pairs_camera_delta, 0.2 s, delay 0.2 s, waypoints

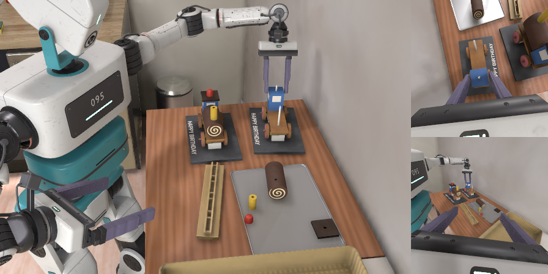R -159 121 856, 64 -15 76, 75 36 -56, 128. L 248 -166 1526, 1 96 29, -100 0 3, 57. Base. Camera 929, -2 -80 -60

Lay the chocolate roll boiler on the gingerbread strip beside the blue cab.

R: position x=-1 y=+0 z=+0 | L: position x=-1 y=-8 z=-17 rotation rx=+0.5 ry=-0.4 rz=-0.2 | base forward=+0 left=+0 turn_left=+0.0
